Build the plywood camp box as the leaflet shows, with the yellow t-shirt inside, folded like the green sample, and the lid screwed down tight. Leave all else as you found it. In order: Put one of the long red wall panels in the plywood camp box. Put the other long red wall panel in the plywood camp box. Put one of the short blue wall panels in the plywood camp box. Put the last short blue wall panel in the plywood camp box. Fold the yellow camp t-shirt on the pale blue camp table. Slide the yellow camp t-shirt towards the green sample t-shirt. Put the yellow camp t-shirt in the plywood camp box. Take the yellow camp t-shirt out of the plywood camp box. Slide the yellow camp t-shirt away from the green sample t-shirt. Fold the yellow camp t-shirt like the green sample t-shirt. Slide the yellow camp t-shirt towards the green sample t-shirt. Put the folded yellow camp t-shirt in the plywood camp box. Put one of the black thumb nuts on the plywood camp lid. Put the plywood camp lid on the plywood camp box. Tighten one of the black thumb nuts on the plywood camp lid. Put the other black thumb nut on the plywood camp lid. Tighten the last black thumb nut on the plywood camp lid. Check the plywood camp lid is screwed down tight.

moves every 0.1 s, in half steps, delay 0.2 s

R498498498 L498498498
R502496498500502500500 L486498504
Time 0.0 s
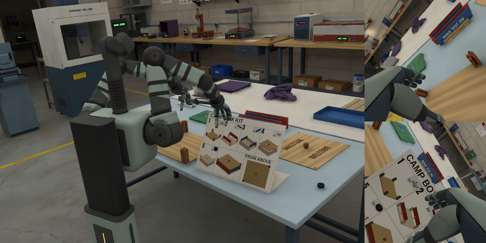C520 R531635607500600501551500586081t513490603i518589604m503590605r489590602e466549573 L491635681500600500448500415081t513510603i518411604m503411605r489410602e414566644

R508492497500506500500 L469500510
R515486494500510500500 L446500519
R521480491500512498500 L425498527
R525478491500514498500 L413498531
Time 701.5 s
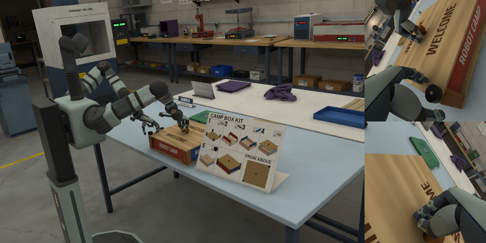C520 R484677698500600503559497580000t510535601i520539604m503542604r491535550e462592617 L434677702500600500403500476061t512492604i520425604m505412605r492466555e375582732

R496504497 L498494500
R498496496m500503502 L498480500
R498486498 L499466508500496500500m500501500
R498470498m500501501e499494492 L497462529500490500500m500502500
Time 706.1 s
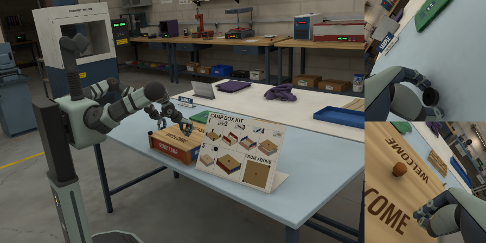C520 R488670664499600500586501552000t510538601i521539605m504544605r491535551e460587592 L445700775500600500451500413042t513488605i520434605m505433605r492466555e379609742

Lt500496500i500505500m500504500
Lt500496500i500505500m500504500
Lt500496500i500505500m500504500
Lt500495500i500505500m500504500
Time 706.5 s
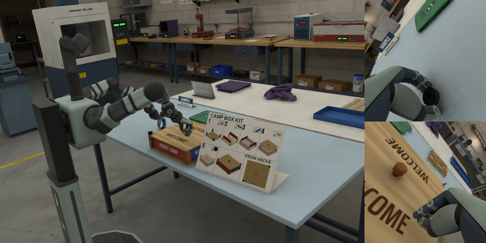C520 R488670664499600500586501552000t510538601i521539605m504544605r491535551e460587592 L445700775500600500451500413032t513484605i520439605m505439605r492466555e379609742

Lt500495500i500506500m500504500
Lt500500499i500501500m500504501
Lt500498499i500502499m501500500
Lt501488497i499506498m500503498r500500499
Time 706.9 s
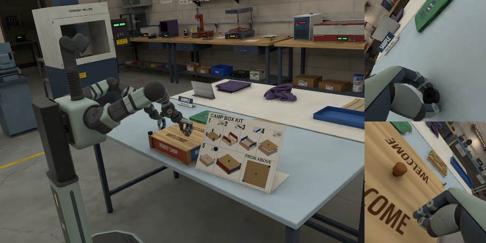C520 R488670664499600500586501552000t510538601i521539605m504544605r491535551e460587592 L445700775500600500451500413025t512481605i520443606m505443605r492466555e379609742

L498498498t502478494i498511497m500507496r500500497
L498484500t503472491i498514496m499511495
L498464498t503474492
L493444495i498515495r500500498e486466504
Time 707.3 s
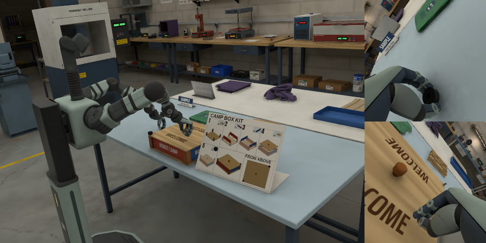C520 R488670664499600500586501552000t510538601i521539605m504544605r491535551e460587592 L445700775500600500451500413023t512479604i520444605m505444605r492466554e379609742

L486432486500498498500t503480493i498513496m500509497r500500498e481458506
L477436473500496500500r500500498e478456505
L467446460500494500500t503479493r500500498e480456500
L462452452500492500500i497514496r500500498
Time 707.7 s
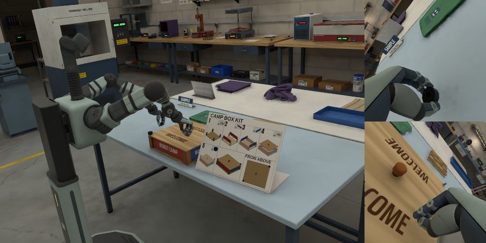C520 R488670664499600500586501552000t510538601i521539605m504544605r491535551e460587592 L444689774500600500451500413021t512478604i521444606m504444604r492466551e375601743

L462454448500492500500
L462454450500492500500t503476491i497515495m500511495r500499498
L462454450500492500500m500511496
L460454450498494502500
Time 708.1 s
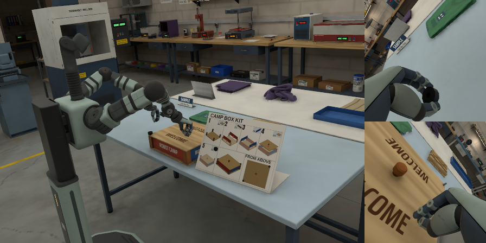C520 R488670664499600500586501552000t510538601i521539605m504544605r491535551e460587592 L436679764501600500456500410021t512478604i520443606m504445605r492466549e370591743

L462456452498494502500r500499499
L469464461500494500500
R498498500t499498500 L478474470500496500500
L488486485
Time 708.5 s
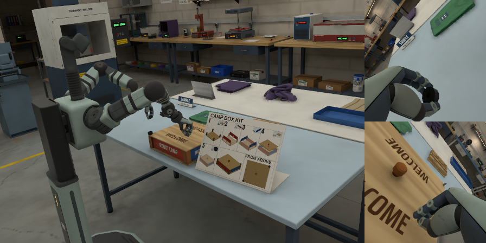C520 R488670664499600500586501552000t510538601i521539605m504544605r491535551e460587592 L428669753500600500461500408021t512478604i520443606m504445605r492465547e366582740

hold
hold
hold
R496498500 L496500498
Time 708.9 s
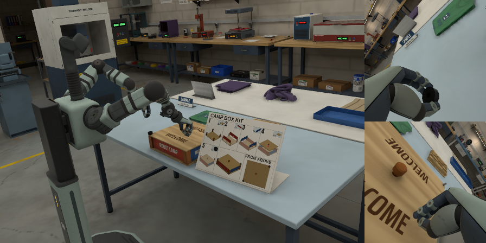C520 R488670664499600500586501552000t510538600i521539605m504544605r491535551e460587592 L426666750500600500462500407021t512478604i520443606m504445605r492464547e365579739

R494498501t499499501 B501500498
R492498503 B502500497
R491498507500498500500 B503500495
R491498509 B503500494
